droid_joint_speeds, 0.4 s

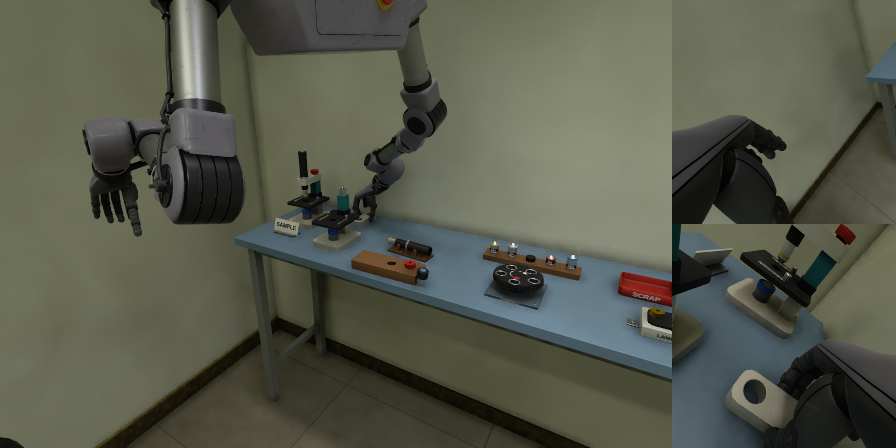R joints -5 28 61 60 -28 -41, 360 -496 22, 0 1 -100, 100 8 0, 34, tips 14 23 124, 23 71 125, 5 72 125, -12 41 57, -27 39 52. L joints -28 17 130 13 -64 3, 331 301 256, 0 -1 -100, -99 14 -1, 96, tips 15 12 123, 26 -105 124, 5 -106 125, -16 -106 122, -40 -102 103. Torso joints 681. Base. Camera -570 547 561, 67 -64 -37, -70 -71 -4

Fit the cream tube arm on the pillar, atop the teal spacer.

[-0.40, 0.23, 0.79, -0.48, -0.16, 0.87, 0.81, 0.000, -0.003, 0.000, 0.003, 0.002, 0.002, 0.000, 0.003, 0.002, 0.000, 0.003, -0.001, 0.000, 0.000, 0.000, 0.00, 0.00, 0.00, 0.00, 0.00, 0.00, 0.00, 0.000, 0.000, 0.000, 0.000, 0.000, 0.000, 0.000, 0.000, 0.000, 0.000, 0.000, 0.000, 0.000, 0.000, 0.000, 0.000, 0.000, 0.000, 0.000]
